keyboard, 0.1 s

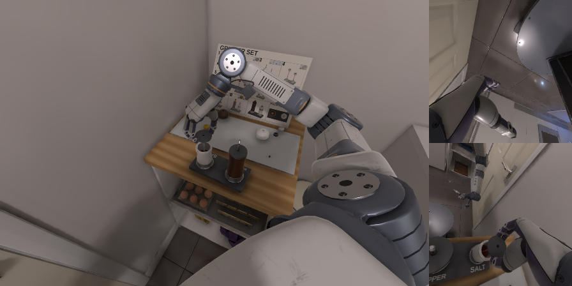R -37 387 398, 0 100 0, -87 0 -50, 44, tips 15 16 124, 24 75 126, 6 74 125, -10 42 56, -22 42 51. L -213 830 -155, 57 21 -80, 48 -87 12, 96, tips 15 12 123, 21 -106 124, 4 -106 125, -13 -107 122, -28 -104 102. Base. Head -37 47. Camera 1412, 0 73 68, 100 0 0

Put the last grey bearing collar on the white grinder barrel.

R> f11 x32
